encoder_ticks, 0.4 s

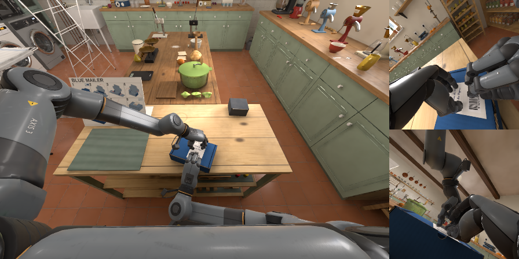R joints 9 15 -79 81 -86 -100 115, 409 3 874, 87 -24 -44, 40 -20 90, 14, tips 17 32 123, 25 62 125, 6 62 124, -13 40 66. L joints 89 45 -123 98 -21 9 103, 473 -19 865, 0 -2 -100, -18 98 -2, 32, tips 17 -23 124, 26 -71 125, 6 -71 125, -13 -40 66. Torso joints 701. Head -1 52. Camera 126 0 1449, 62 -1 -78, -1 -100 0
2154,2215,1147,2966,1074,916,3358,14,17,32,123,25,62,125,6,62,124,-13,40,66,3059,2564,648,3162,1808,2145,3217,32,17,-23,124,26,-71,125,6,-71,125,-13,-40,66,701,2042,2636

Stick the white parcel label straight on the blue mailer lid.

2155,2215,1149,2966,1076,918,3357,14,16,32,124,25,62,125,6,62,124,-13,40,66,3033,2552,656,3138,1810,2148,3204,32,16,-23,124,26,-70,125,6,-71,124,-13,-40,66,701,2042,2636
